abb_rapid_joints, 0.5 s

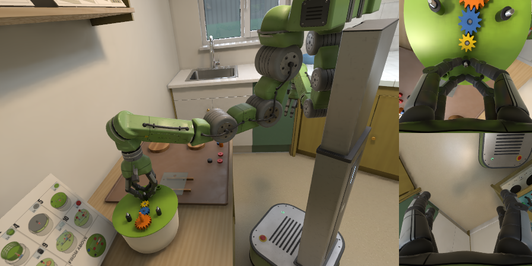R joints 48 -34 42 110 108 162 -30, 251 -384 35, 0 0 -100, 0 100 0, 126, tips 18 -74 147, 18 74 147, -18 74 147, -18 -74 147. L joints 66 18 56 38 121 146 -67, 289 677 137, 0 1 -100, 52 85 0, 10, tips 18 13 146, 18 -12 146, -18 -6 146, -18 6 146. Torso joints 742. Base. Camera -267 874 647, 66 -57 -49, -69 -71 -12
T_ROB_R: MoveAbsJ [47.7,-33.5,41.5,109.6,107.6,162.0,-30.1], vmax, fine, tool0;
T_ROB_R: g_MoveTo 126.1;
T_ROB_R: Set_thumb [18.4,-73.9,146.7];
T_ROB_R: Set_index [18.4,73.7,146.7];
T_ROB_R: Set_middle [-18.4,73.7,146.7];
T_ROB_R: Set_ring [-18.4,-73.7,146.7];
T_ROB_L: MoveAbsJ [66.4,18.2,55.9,38.1,121.0,146.3,-66.9], vmax, fine, tool0;
T_ROB_L: g_MoveTo 9.5;
T_ROB_L: Set_thumb [18.1,13.2,146.3];
T_ROB_L: Set_index [18.4,-12.3,146.1];
T_ROB_L: Set_middle [-18.4,-6.1,145.7];
T_ROB_L: Set_ring [-18.4,6.0,145.7];
Set_torso [742.5];
Set_base [0.0,0.0,0.0];

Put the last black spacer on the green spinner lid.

T_ROB_R: Set_index [18.4,73.6,146.7];
T_ROB_R: Set_middle [-18.4,73.6,146.7];
T_ROB_R: Set_ring [-18.4,-73.6,146.7];
T_ROB_L: MoveAbsJ [66.4,18.2,55.9,38.1,121.1,146.2,-66.9], vmax, fine, tool0;
T_ROB_L: g_MoveTo 20.8;
T_ROB_L: Set_thumb [18.1,18.8,146.4];
T_ROB_L: Set_index [18.4,-17.7,146.3];
T_ROB_L: Set_middle [-18.4,-17.4,146.0];
T_ROB_L: Set_ring [-18.4,17.3,146.0];
Set_base [0.1,-0.1,0.0];
